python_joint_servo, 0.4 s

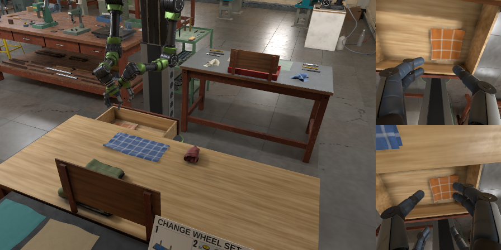R joints -21 23 70 35 -80 109, 570 27 921, 0 -6 -100, 1 -100 6, 55, tips 0 -37 146, 12 36 147, -12 36 147. L joints -17 -1 100 39 -86 109, 443 33 920, 0 -3 -100, 0 -100 3, 56, tips 0 37 145, 12 -36 146, -12 -36 146. Torso joints 758. Base. Camera 1951 1067 1832, -79 -30 -53, -37 93 3
right.servo_j([-0.370, 0.399, 1.225, 0.602, -1.401, 1.896])
right.gripper.move(0.055)
right.move_thumb(0.000, -0.037, 0.146)
right.move_index(0.012, 0.036, 0.147)
right.move_middle(-0.012, 0.036, 0.147)
left.servo_j([-0.299, -0.010, 1.743, 0.688, -1.498, 1.903])
left.gripper.move(0.056)
left.move_thumb(0.000, 0.037, 0.145)
left.move_index(0.012, -0.036, 0.146)
left.move_middle(-0.012, -0.036, 0.146)
torso.move(0.758)
base.move(0.000, 0.000, 0.000)

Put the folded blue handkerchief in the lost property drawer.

right.servo_j([-0.293, 0.426, 1.168, 0.666, -1.406, 1.805])
right.move_index(0.012, 0.036, 0.146)
left.servo_j([-0.357, 0.067, 1.660, 0.636, -1.471, 1.948])
